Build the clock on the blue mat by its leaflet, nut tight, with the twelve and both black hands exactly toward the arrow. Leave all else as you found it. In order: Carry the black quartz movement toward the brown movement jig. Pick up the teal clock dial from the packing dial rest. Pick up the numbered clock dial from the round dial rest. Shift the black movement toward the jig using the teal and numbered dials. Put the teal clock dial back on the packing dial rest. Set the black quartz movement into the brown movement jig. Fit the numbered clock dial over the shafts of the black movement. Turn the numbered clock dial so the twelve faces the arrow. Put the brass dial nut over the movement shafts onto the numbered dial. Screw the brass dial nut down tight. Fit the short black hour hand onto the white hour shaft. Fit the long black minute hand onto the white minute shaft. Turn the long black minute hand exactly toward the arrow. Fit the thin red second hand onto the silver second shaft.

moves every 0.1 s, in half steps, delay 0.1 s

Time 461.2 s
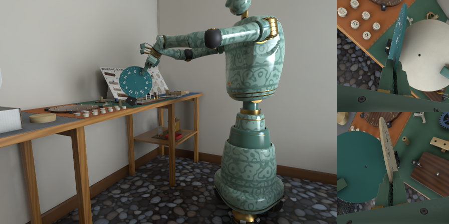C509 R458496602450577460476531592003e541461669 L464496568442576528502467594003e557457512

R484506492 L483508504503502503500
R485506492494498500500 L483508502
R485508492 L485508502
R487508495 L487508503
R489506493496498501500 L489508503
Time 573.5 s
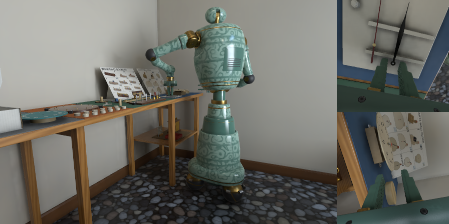C509 R576530775404507529493400502030e675508706 L508543718500600500588500452020e473460661

hold
L500500500500500500488
hold
hold
hold
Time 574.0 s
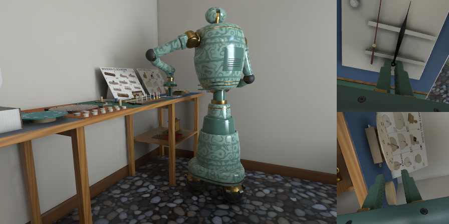C509 R576530775404507529493400502030e675508706 L508543718500600500588500452008e473460661

L502498500
L502492500
L500484500500498500500
L500468500500492500500
L501454502500482500500
L505440514500472500500
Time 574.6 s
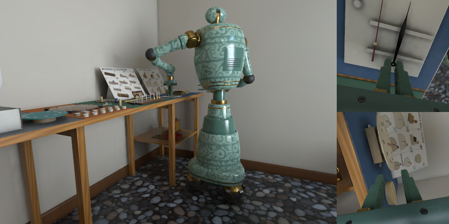C509 R576530775404507529493400502030e675508706 L508538718500600500590500456008e472457660

L511438530500466500500
L518452550498464500500
L523472564498464500500
L525488572500464500500
L527496575500464502500
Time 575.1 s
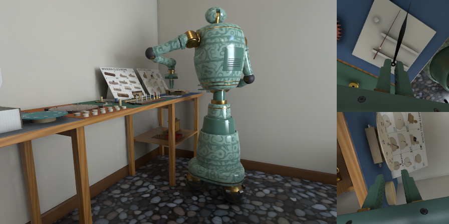C509 R576530775404507529493400502030e675508706 L513526732500600500599500490008e472458673

L527500575500464502500
L526500577500462500500
L527500575502462500500
L527500575502464500500
L527500575502464500500
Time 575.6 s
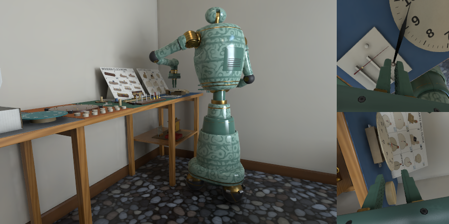C509 R576530775404507529493400502030e675508706 L520526752500600500597500525008e479462693

L526498577502464500500
L527500575500464500500
L527500575500464500500
L525500572502464500500
L524502568502466500500
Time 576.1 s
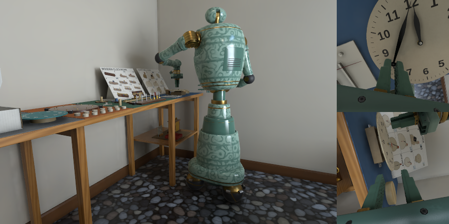C509 R576530775404507529493400502030e675508706 L526526771500600499585500553008e491462711

L518508552502474500500
L512512534502484500500
L504508516502492500500
hold
hold
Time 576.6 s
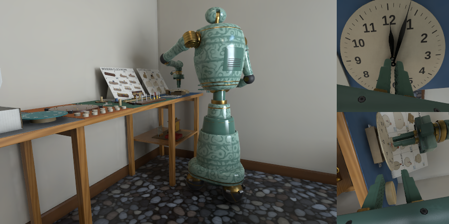C509 R576530775404507529493400502030e675508706 L530528781500600500574500567008e497463717

hold
L499506498500502500500
L499512498500504500500
L499512498500506500500
L500508498
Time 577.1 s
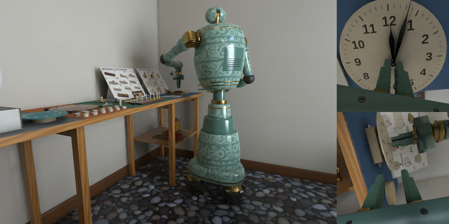C509 R576530775404507529493400502030e675508706 L529530781500600500576500565008e497464716

L500506498
L500504500
L500502500
hold
hold
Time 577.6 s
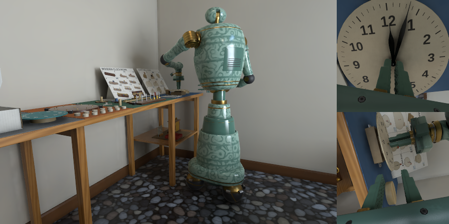C509 R576530775404507529493400502030e675508706 L530531781500600500576500565008e498465716

L500500500500500500505
hold
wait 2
L500498498
L498492500
L497488503
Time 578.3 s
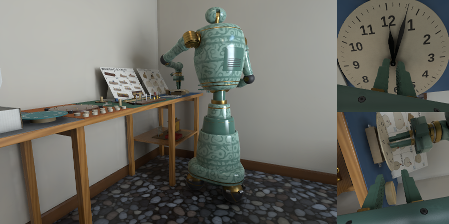C509 R576530775404507529493400502030e675508706 L530531781500600500576500565013e497464716

hold
L500496500
hold
L498498500500500500494
hold
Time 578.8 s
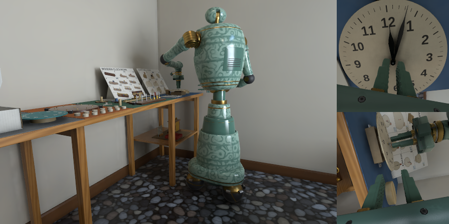C509 R576530775404507529493400502030e675508706 L529530781500600500576500564008e497464717

hold
hold
L500502498
L500506498
L500508498
L502508500
